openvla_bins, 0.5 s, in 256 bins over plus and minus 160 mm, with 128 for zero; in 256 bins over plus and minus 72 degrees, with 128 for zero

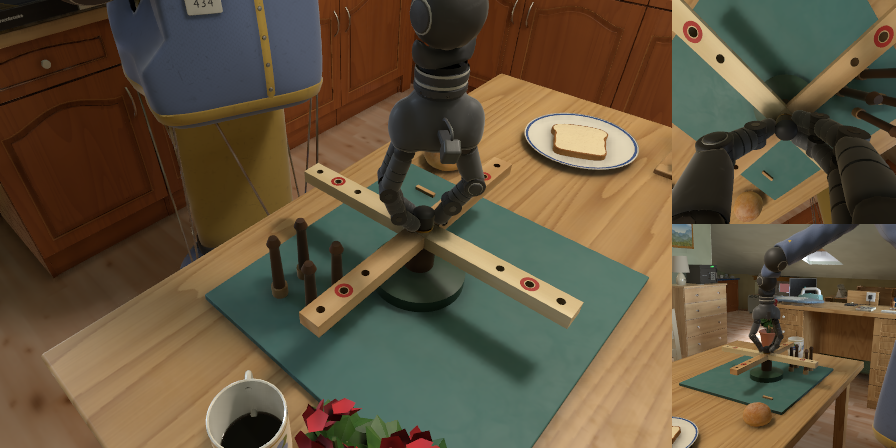R 122 -17 685, 3 76 65, -100 1 3, 18, tips 0 -21 177, 15 19 178, -15 21 178. Camera 577, -2 -76 -65

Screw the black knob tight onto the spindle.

127 130 127 131 202 191 6 128 128 128 128 128 128 128 128 128
